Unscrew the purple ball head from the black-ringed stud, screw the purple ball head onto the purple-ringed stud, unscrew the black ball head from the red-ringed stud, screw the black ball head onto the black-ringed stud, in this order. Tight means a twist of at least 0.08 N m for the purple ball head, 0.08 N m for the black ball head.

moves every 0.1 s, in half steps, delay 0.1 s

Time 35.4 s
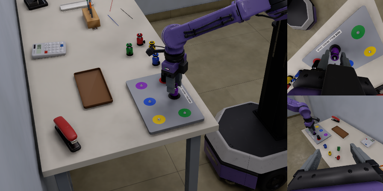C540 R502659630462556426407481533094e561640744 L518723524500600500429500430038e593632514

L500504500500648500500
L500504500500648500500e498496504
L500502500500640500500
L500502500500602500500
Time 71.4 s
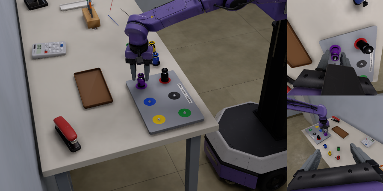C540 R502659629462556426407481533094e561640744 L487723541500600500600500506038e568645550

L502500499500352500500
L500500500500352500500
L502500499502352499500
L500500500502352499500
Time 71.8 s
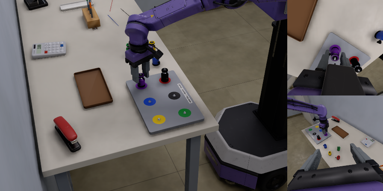C540 R502659630462556426407481533094e561640744 L487723541500600500570501571038e568644551

L502500499502352499500
L500500500500352500500
L500500500500352500500
L500500500500352500500
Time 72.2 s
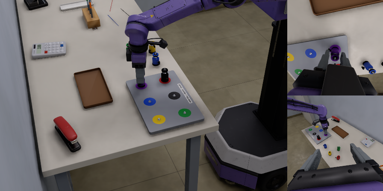C540 R502659629462556426407481533094e561640744 L488723541500600500495500600038e567644553

L500500500500352500500
L500500500500352500500
L502502499500352500500
L500502500500352500500
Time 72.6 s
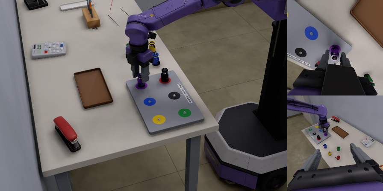C540 R502659630462556426407481533094e561640744 L487723541500600500422500563038e567644555

L500504500500352500500
L500504500500352500500
L500504500500358500500
L500502500500398500500
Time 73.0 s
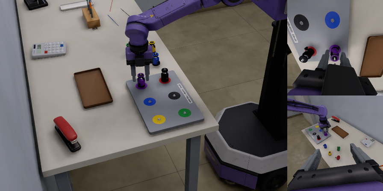C540 R502659630462556426407481533094e561640744 L488724541500600500401500485038e567645556

L500500500500444500500
hold
L500500500500494500462
hold
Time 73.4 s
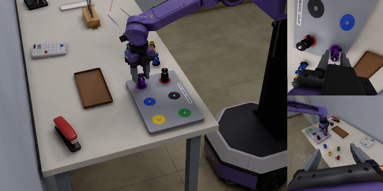C540 R502659630462555426407481533094e561640744 L488724541500600500412500452038e566645557

hold
hold
L500500500501508502500
L500500500501546502500
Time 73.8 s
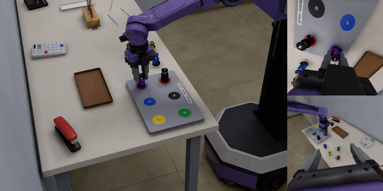C540 R502659630462555426407481533094e561640744 L488724541500600500412500452027e566645557

L500500500500590500500
L500500500500626500500
L500500500500640500500
L500500500500644500500
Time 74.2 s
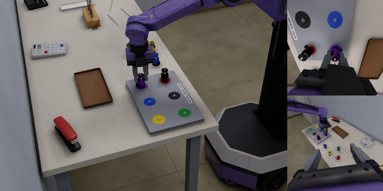C540 R502659630462555426407481533094e561640744 L488724541500600500400500508027e567645556

L500500500500644500500
L500500500500646500500
L500500500500646500500
L500500500500646500500
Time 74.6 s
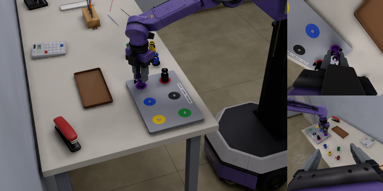C540 R502659630462555426407481533094e561640744 L488724541500600500438500578027e567645554

L500500500500644500500
L500500500500644500500
L500500500500646500500
L500500500500646500500
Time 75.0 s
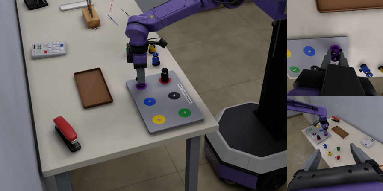C540 R502659630462555426407481533094e561640744 L488724541500600500515500599027e567645553

L500500500500646500500
L498500501500646500500
L498500501500646500500
L498500501500646500500
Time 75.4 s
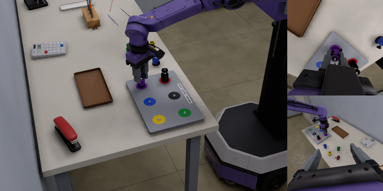C540 R502659629462556426407481533094e561640744 L488724541500600500583500556027e567645551

L498500501500644500500
L498500501500644500500
L500500500500644500500
L500500500500646500500
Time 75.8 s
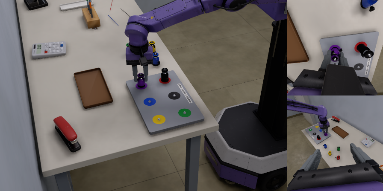C540 R502659629462555426407481533094e561640744 L488724541500600500599500489027e568646550

L500500500500646500500
L500500500500646500500
L500500500500638500500
L500500500500600500500
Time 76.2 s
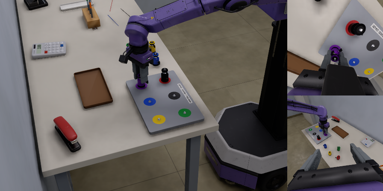C540 R502659630462555426407481533094e561640744 L488724541500600500559500420027e568646548

L500500500500556500500
hold
hold
hold
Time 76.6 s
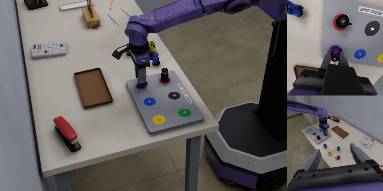C540 R502659630462555426407481533094e561640744 L488724541500600500529500404027e568647547

hold
L500498500500466500511
L500498500500428500500
L500496500500390500500
L500496500500368500500
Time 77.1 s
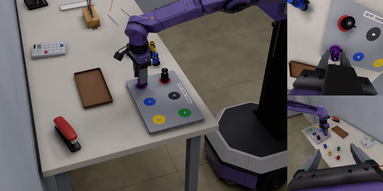C540 R502659629462556426407481533094e561640744 L488724541500600500549500413038e568646548

L500496500500358500500
L501496502502354499500
L501498502502352499500
L500498500500352500500
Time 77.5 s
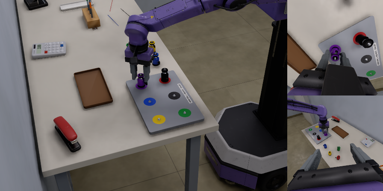C540 R502659629462556426407481533094e561640744 L487724541500600500596500474038e568645549

L500500500500352500500
L500500500500352500500
L500500500500352500500
L502500499500352500500
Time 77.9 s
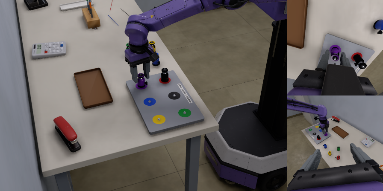C540 R502659630462556426407481533094e561640744 L487724541500600500584500554038e568645551

L500500500500352500500
L501500502500352500500
L500500500502352499500
L502500499502352499500
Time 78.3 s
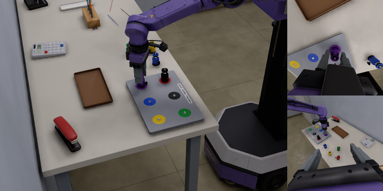C540 R502659630462556426407481533094e561640744 L487724541500600500506500600038e567644553

L502500499500352500500
L500500500500352500500
L500500500500352500500
L500502500500352500500
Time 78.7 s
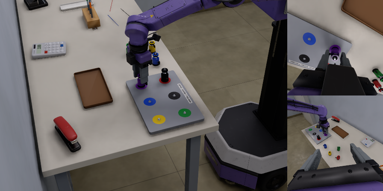C540 R502659629462556426407481533094e561640744 L488724541500600500438500578038e567644555

L500504500500352500500
L500504500500352500500
L500504500500352500500
L500502500500358500500
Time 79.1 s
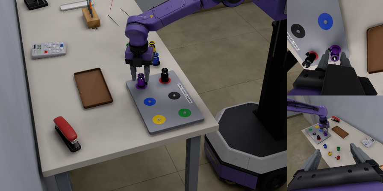C540 R502659630462556426407481533094e561640744 L488724541500600500400500507038e567645556

L500500500500398500500
L500500500
L500500500500480500500
L500500500500494500462
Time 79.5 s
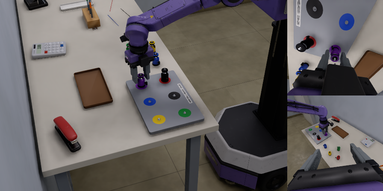C540 R502659630462555426407481533094e561640744 L488725541500600500411500454038e566646557

hold
hold
hold
L500500500500508500500
L500500500500544500500
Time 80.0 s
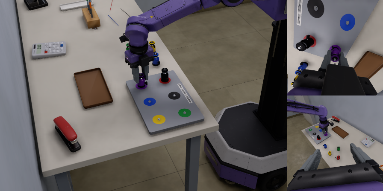C540 R502659630462555426407481533094e561640744 L488725541500600500412501452027e566646557

L500500500500586500500
L500500500500618500500
L500500500500632500500
L500500500501636502500
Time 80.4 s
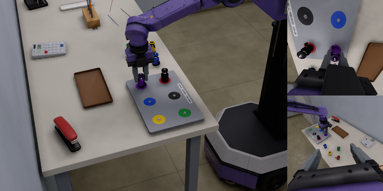C540 R502659630462555426407481533094e561640744 L488725541501600500401501487027e566646556

L500500500501636502500
L500500500501636502500
L500500500500638500500
L500500500500638500500
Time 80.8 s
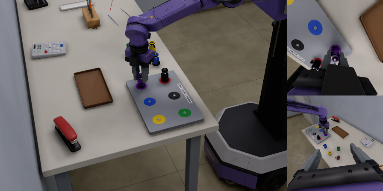C540 R502659630462555426407481533094e561640744 L488725541500600500420500560027e567645555

L500500500500638500500
L500500500500638500500
L500500500500638500500
L500500500500638500500
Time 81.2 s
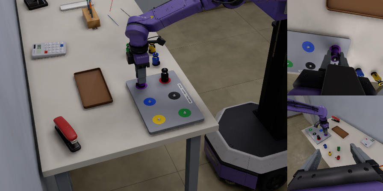C540 R502659629462555426407481533094e561640744 L488725541500600500485500599027e567645554

L498500501500636500500
L498500501500636500500
L498500501500638500500
L498500501500638500500
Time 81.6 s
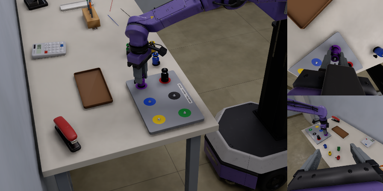C540 R502659629462556426407481533094e561640744 L488725541500600500558500582027e567645552

L498500501500638500500
L498500501500638500500
L498500501502636499500
L500500500502632499500
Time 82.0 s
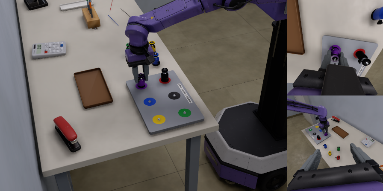C540 R502659629462556426407480533094e561640744 L488725541500600499598500517027e568646551

L500500500502626499500
L500500500500618500500
L500500500500610500500
L500500500500600500500
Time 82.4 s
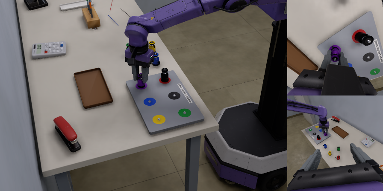C540 R502659630462555426407481533094e561640744 L488725541500600500586500448027e568647549

L498500501500590500500
L500500500500580500500
L498500501500566500500
L501500502501544502500
